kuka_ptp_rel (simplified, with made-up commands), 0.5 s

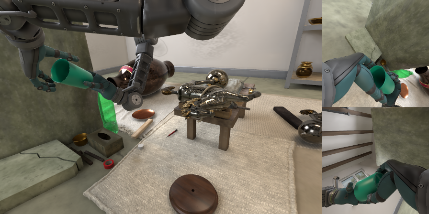R joints -13 -1 -30 59 26 89 47, 356 -82 441, 81 44 39, 24 -85 46, 59, tips 15 11 124, 21 86 125, 4 85 125, -12 80 122. L joints 23 13 -38 89 62 -81 37, 409 -49 477, -71 -49 -50, -70 43 57, 95, tips 15 8 124, 21 -102 126, 4 -102 125, -12 -103 122. Torso joints 10. Base. Camera 460 524 546, -53 -76 -39, -80 60 -7

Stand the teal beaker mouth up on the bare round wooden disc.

R: GRIP(44.4)
L: PTP_REL {A1 -0.12, A2 0.04, A3 0.00, A4 0.17, A5 -0.04, A6 0.00, A7 0.06}
L: GRIP(83.2)
L: SET_thumb({thumb_x 0.0, thumb_y -7.6, thumb_z 0.5})
L: SET_index({index_x -0.1, index_y 5.0, index_z 0.5})
L: SET_middle({middle_x 0.1, middle_y 6.3, middle_z 0.0})
L: SET_ring({ring_x 0.1, ring_y 6.4, ring_z 0.0})
